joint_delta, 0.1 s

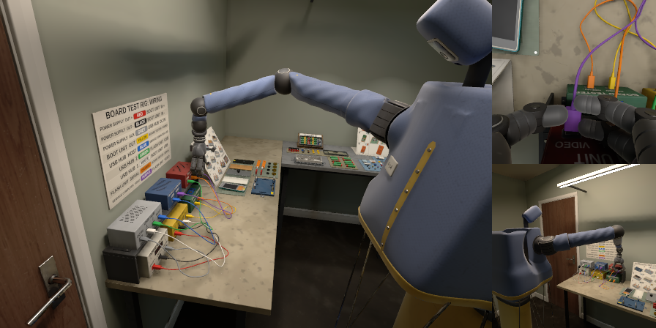R joints 107 55 -127 77 -69 17 28, 823 -606 154, 0 5 -100, 9 99 5, 8, tips 0 -18 159, 15 9 161, -15 16 161. Torso joints 795. Base. Camera 531 623 739, 4 -92 -38, -100 -6 5

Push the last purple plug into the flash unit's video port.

R499500503498508494500492t500518489i500486491m500484491 B500500500
